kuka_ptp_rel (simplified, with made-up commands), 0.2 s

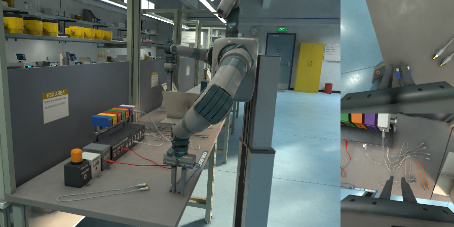R joints 100 98 -92 134 95 -97 54, 333 -496 1149, 0 0 -100, -30 -96 0, 28. L joints 55 66 -110 131 -140 64 -32, 305 334 818, 0 0 -100, 93 -36 0, 27. Torso joints 857. Base. Camera 392 1532 1405, -3 -98 -21, -100 3 4

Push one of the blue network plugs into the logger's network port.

L: PTP_REL {A1 -0.07, A2 -0.03, A3 -0.08, A4 -0.16, A5 -0.12, A6 -0.16, A7 0.01}
